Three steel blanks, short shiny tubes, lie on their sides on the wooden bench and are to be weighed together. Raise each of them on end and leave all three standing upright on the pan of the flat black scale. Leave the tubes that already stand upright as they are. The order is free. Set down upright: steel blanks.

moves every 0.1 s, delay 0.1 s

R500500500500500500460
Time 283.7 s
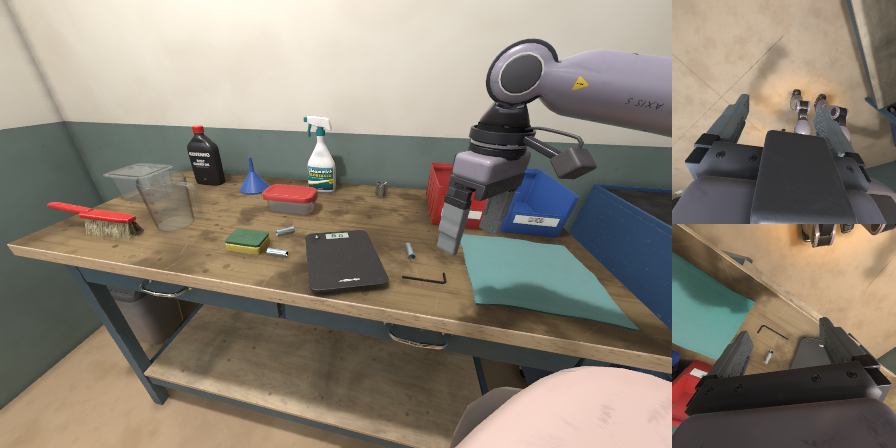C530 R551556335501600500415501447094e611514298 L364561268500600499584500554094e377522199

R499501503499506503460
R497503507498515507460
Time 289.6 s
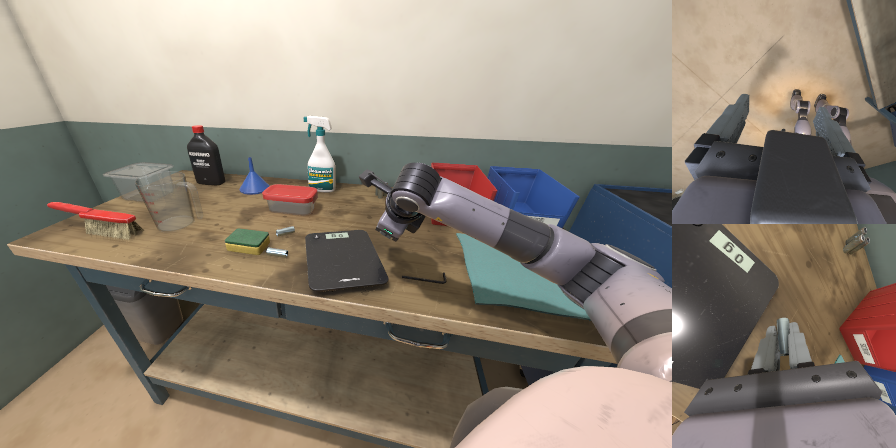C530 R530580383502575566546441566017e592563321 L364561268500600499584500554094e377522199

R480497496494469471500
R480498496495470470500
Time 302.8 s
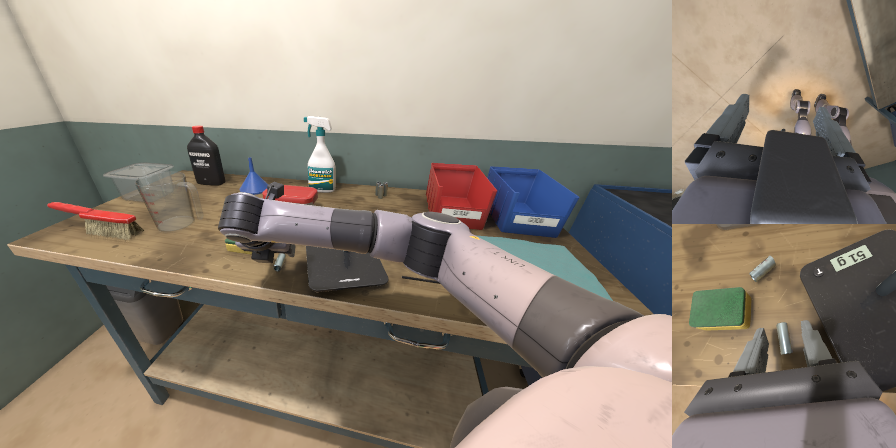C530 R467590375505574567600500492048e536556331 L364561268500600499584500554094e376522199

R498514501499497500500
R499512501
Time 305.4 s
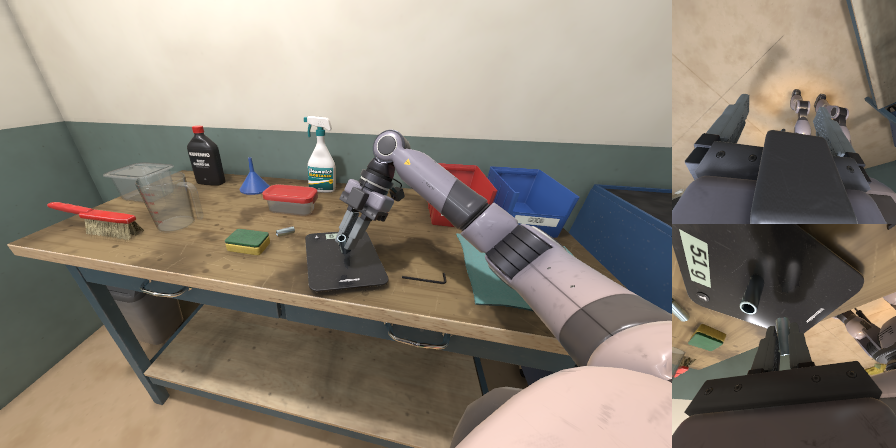C530 R506582368456587476566514427018e571561330 L364561268500600499584500554094e376522199

R524506497478512512500
R515511497485508509500
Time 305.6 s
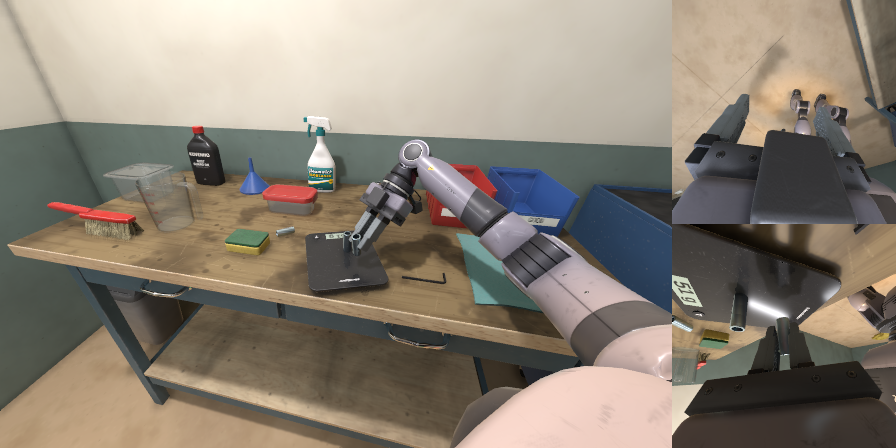C530 R514583367442574465555504417018e579564327 L364561268500600499584500554094e376522199

R507514497491505506500
R502510498
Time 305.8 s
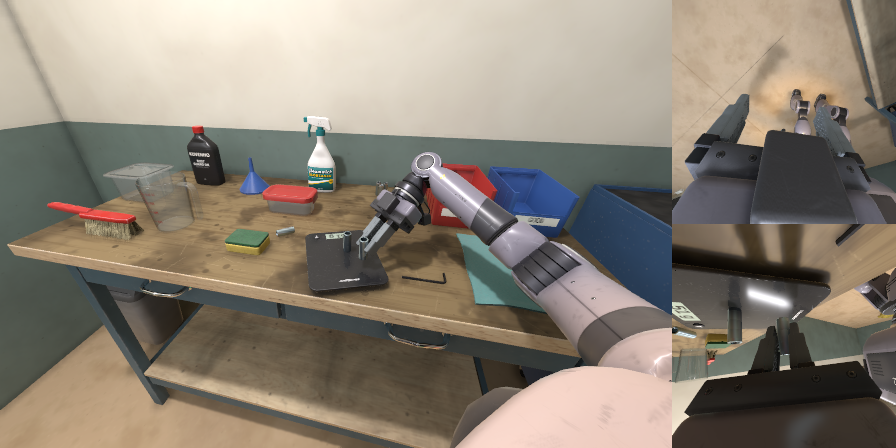C530 R515586367437568462552501415018e581567325 L364561268500600499584500554094e376522199

R500504499
R500500500500500500500
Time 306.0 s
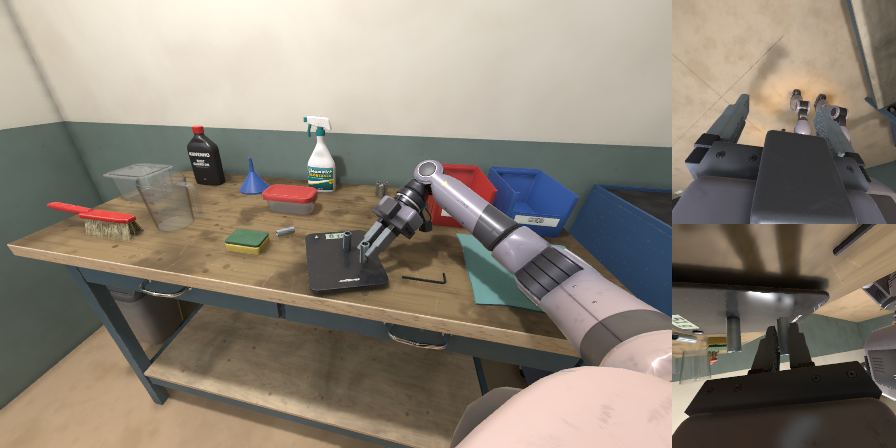C530 R516587366436567462551500414018e582567325 L364561268500600499584500554094e376522199

R500500500
hold
R499502500
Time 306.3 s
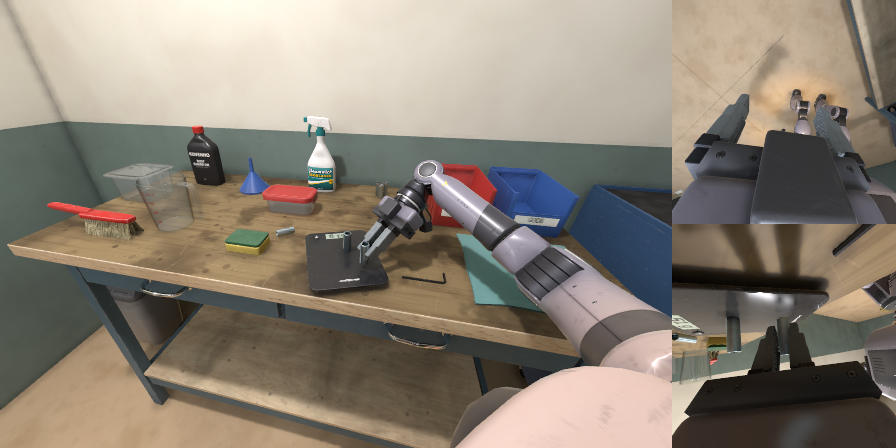C530 R516587366436567462551500414018e582567325 L364561268500600499584500554094e376522199

R499504500
R500506500
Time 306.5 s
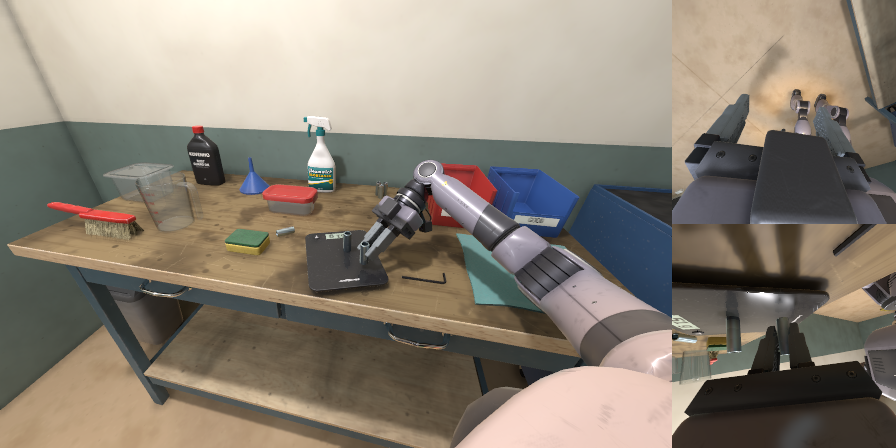C530 R515587366436567462551500414018e582568325 L364561268500600499584500554094e376522199

R500506500
R500506500
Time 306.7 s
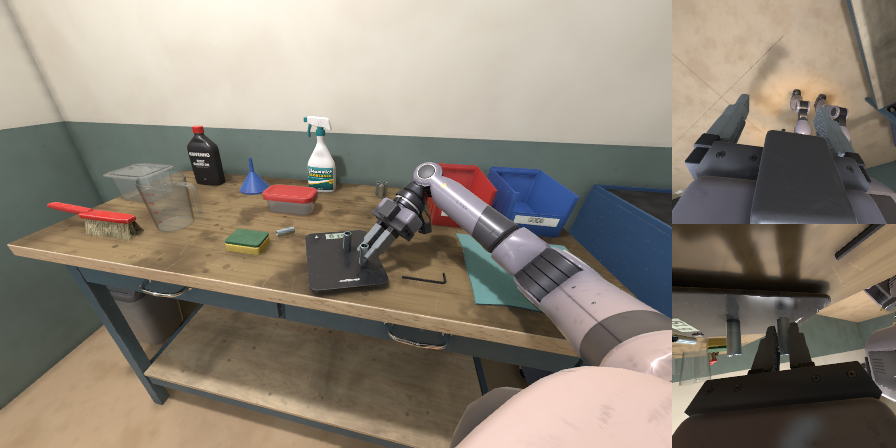C530 R515588366436567462551500414018e582568324 L364561268500600499584500554094e376522199

R500506500
R500506500
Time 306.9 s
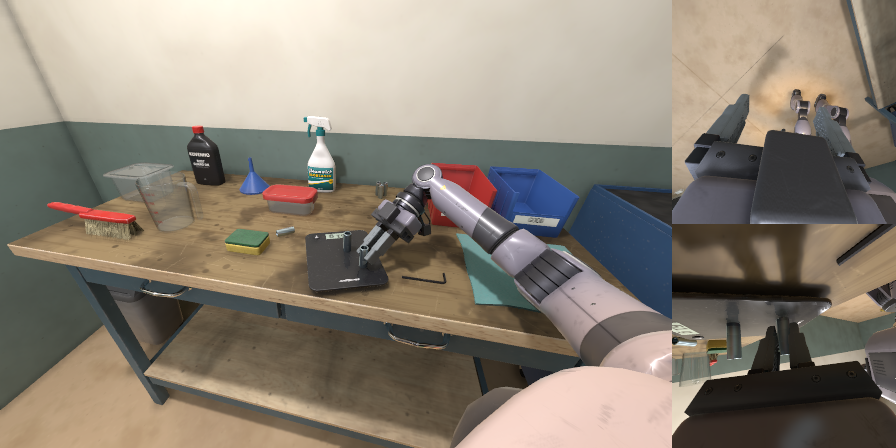C530 R515590366436567462551500414018e582568324 L364561268500600499584500554094e376522199

R500500500
hold
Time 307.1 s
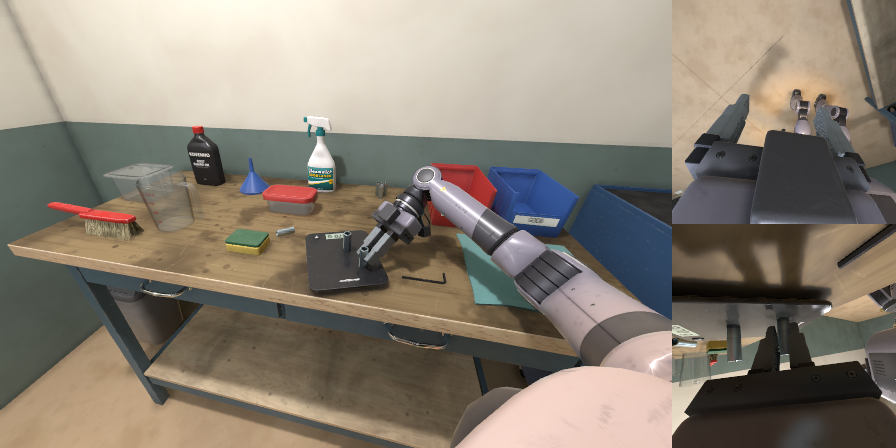C529 R515590367436567462551501414018e582568324 L364561268500600499584500554094e376522199

hold
hold
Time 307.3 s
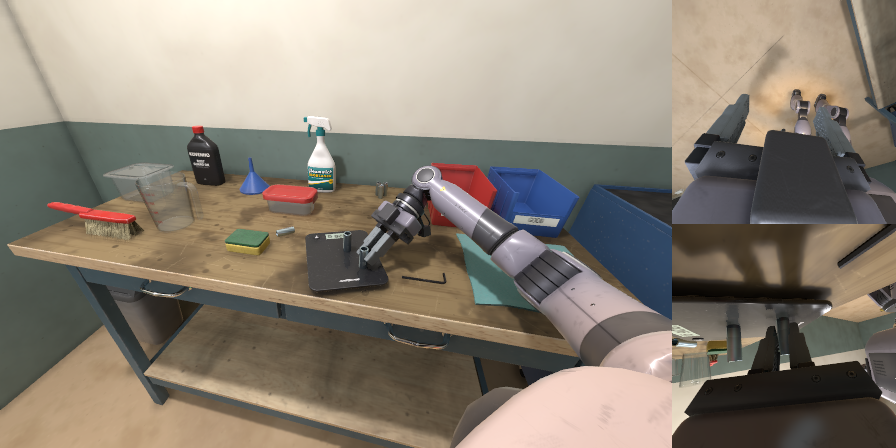C530 R515590366436567462551500414018e582568324 L364561268500600499584500554094e376522199

hold
hold
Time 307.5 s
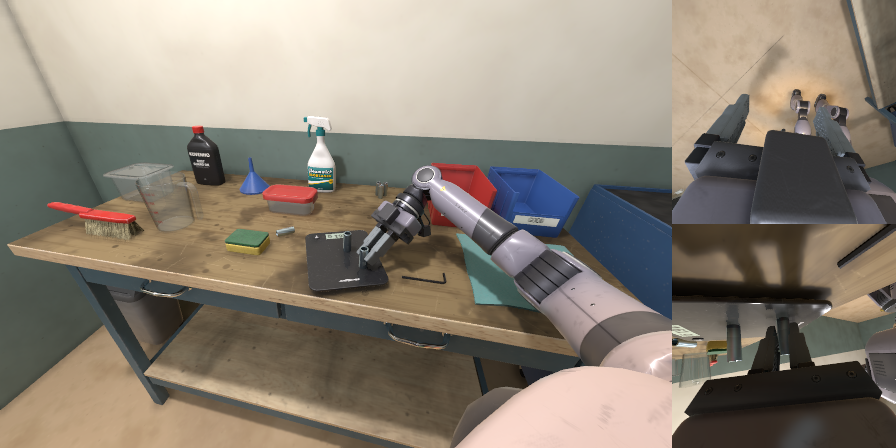C530 R515590366436567462551500414018e582568324 L364561268500600499584500554094e376522199

R500500500500500500530
hold
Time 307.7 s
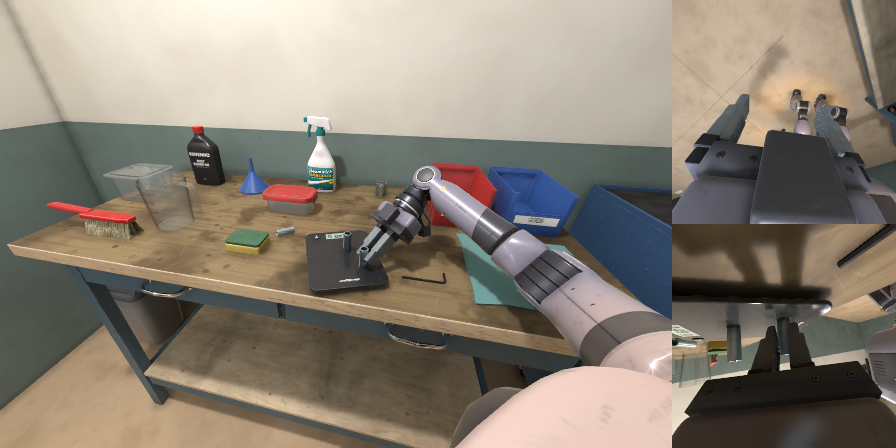C530 R515590366436567462551500414018e582568324 L364561268500600499584500554094e376522199

hold
hold
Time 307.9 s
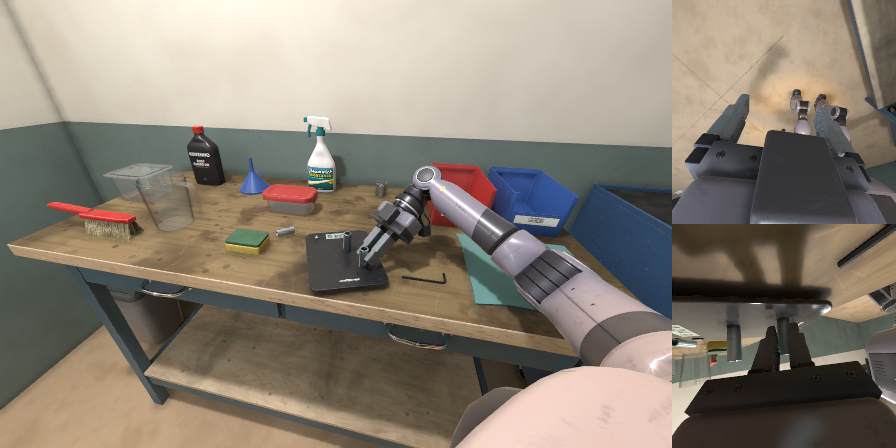C530 R515590366436567462551500414018e582568324 L364561268500600499584500554094e376522199

hold
hold
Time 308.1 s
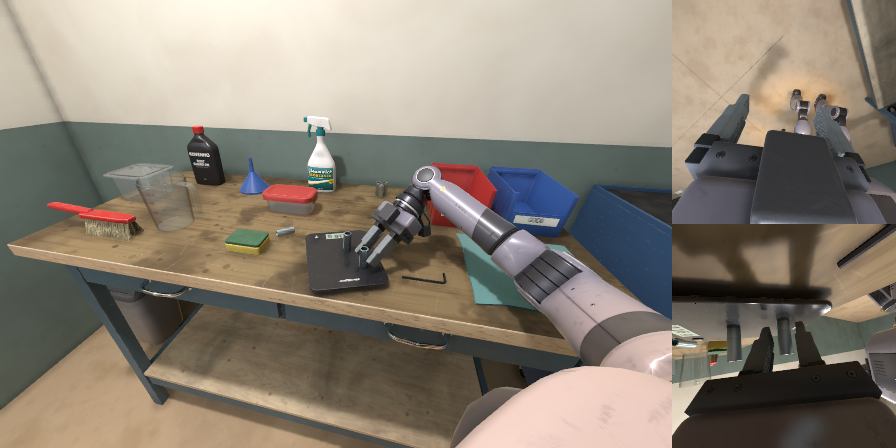C530 R515590366436567462551500414047e582568324 L364561268500600499584500554094e376522199

R501498500
R506488503
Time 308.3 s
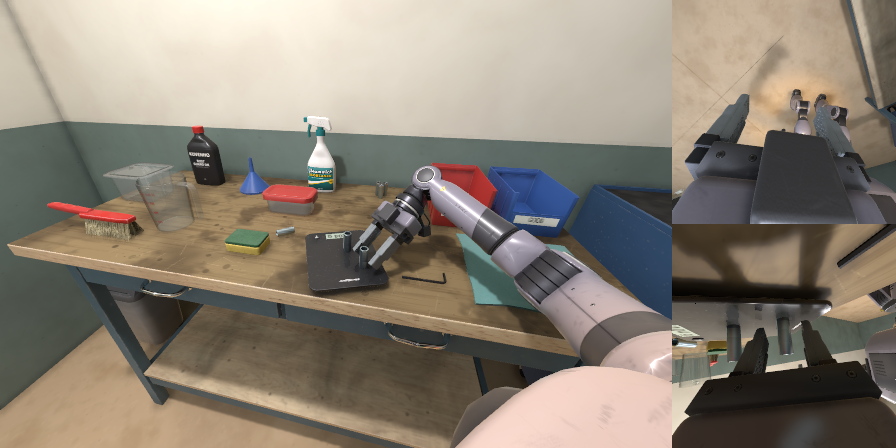C530 R515590366436567462551500414048e582568324 L364561268500600499584500554094e376522199

R512475507502498499500
R513463510507495498500
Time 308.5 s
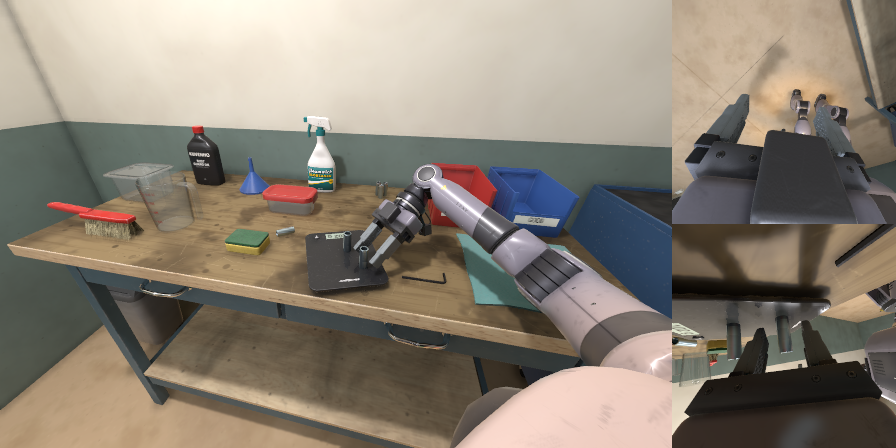C530 R517587367437567462552500414048e582566325 L364561268500600499584500554094e376522199

R508457512514491496514e494468511
R492467518522486494500e482467514
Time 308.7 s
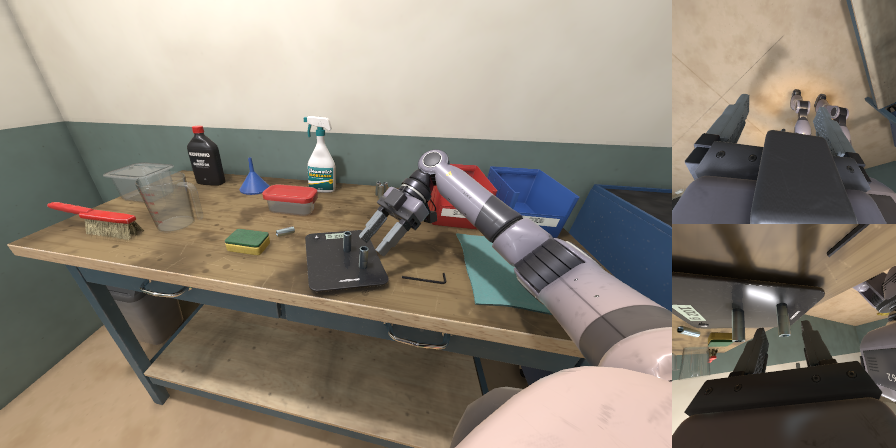C530 R520578370440571464556505417048e580559328 L364561268500600499584500554094e376522199

R476481523529482492500e470473515
R465493526531481491500
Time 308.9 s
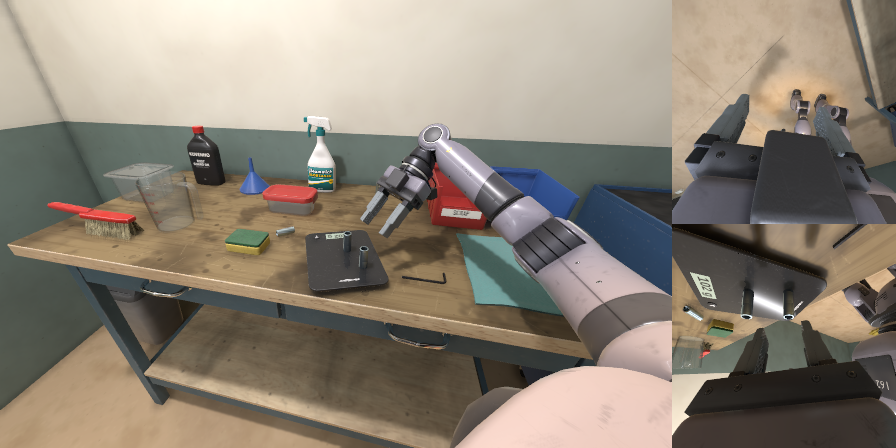C529 R517572374447580471566516426048e574553331 L364561268500600499584500554094e376522199

R461498528532481491500
R459500529533480491500
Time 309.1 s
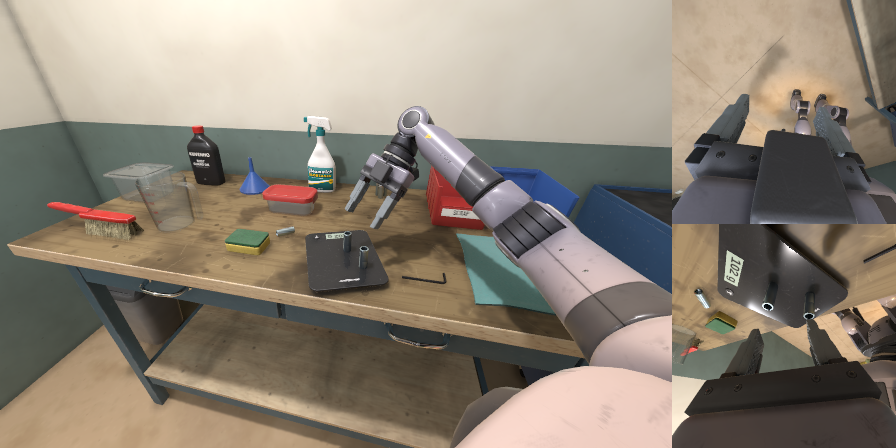C530 R510570380457588483577527442062e566549333 L364561268500600499584500554094e377522199

R458501529533480491500
R458502529532480492500
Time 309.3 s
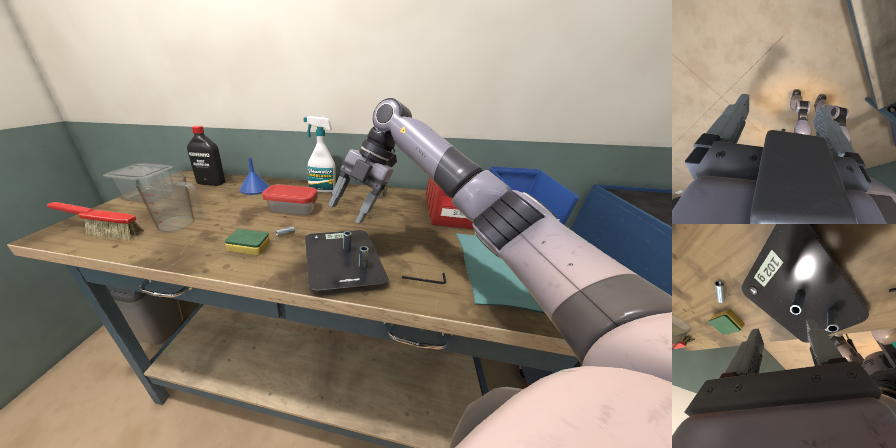C530 R501570386464593499586533462062e559547334 L364561268500600499584500554094e376522199

R457503529532480492500
R456505529532481492500
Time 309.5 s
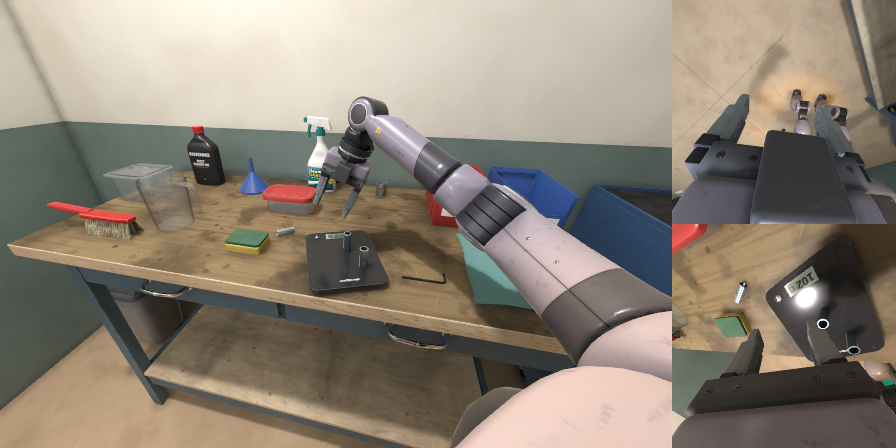C530 R495570391468594511592534478062e556546334 L364561268500600499584500554094e377522199

R456507529532481492500
R457511528532481492500
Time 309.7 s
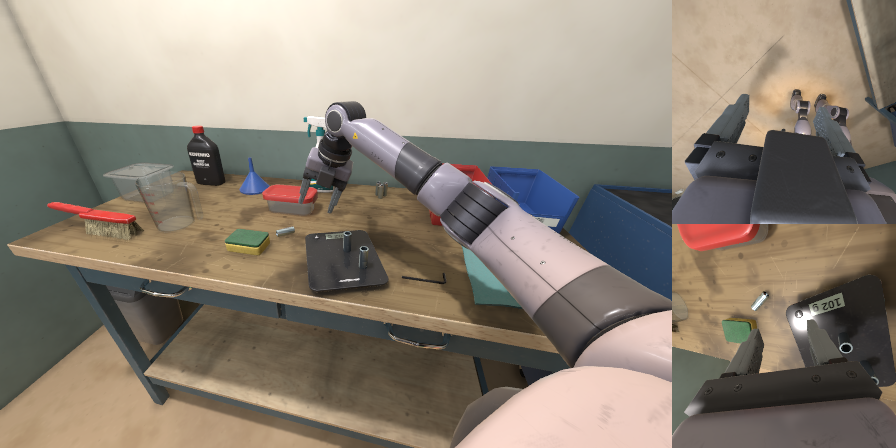C530 R486571397471592528595530499062e550545334 L364561268500600499584500554094e376522199

R458516527531481492500
R463524522528483493500
